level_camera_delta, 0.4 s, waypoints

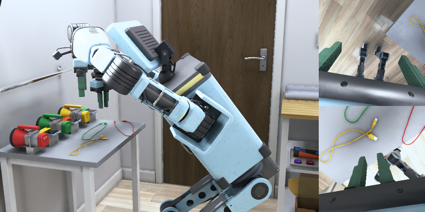R -267 449 1828, 0 100 0, 67 0 74, 21. L -286 299 1456, 0 100 0, -12 0 99, 110. Base. Camera 621, 0 24 97, 100 1 0

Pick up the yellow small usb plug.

R480592530500551500500 L500500500 B500500500
